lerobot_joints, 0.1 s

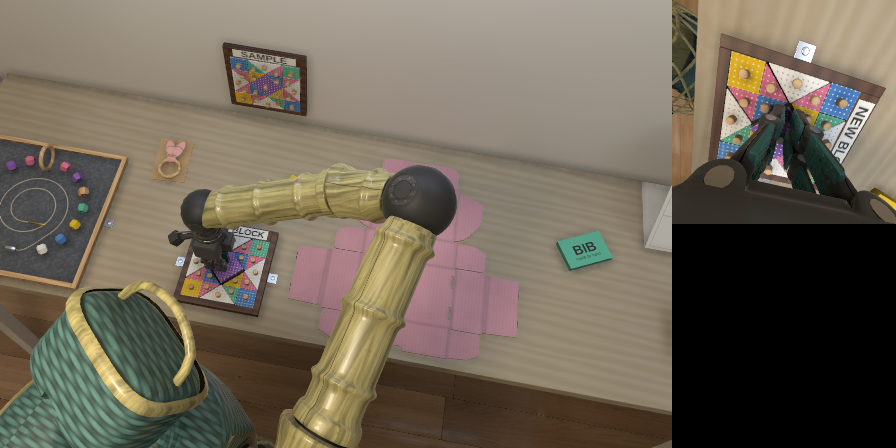R joints 113 -1 62 116 -79 -55 -2, 465 216 848, 0 1 -100, 94 35 0, 10. Torso joints 606. Base. Camera 22 -312 2251, 42 22 -88, 51 -86 3
{"j1.pos": 113.3, "j2.pos": -1.2, "j3.pos": 62.4, "j4.pos": 116.0, "j5.pos": -78.5, "j6.pos": -55.5, "j7.pos": -2.3, "grip.pos": 9, "t1.pos": 605.6, "forward.pos": 0.0, "left.pos": 0.0, "turn_left.pos": 0.0}

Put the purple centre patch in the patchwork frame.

{"j1.pos": 113.2, "j2.pos": -1.3, "j3.pos": 62.2, "j4.pos": 116.0, "j5.pos": -78.7, "j6.pos": -55.3, "j7.pos": -2.3, "grip.pos": 6, "t1.pos": 605.6, "forward.pos": 0.0, "left.pos": 0.0, "turn_left.pos": 0.0}
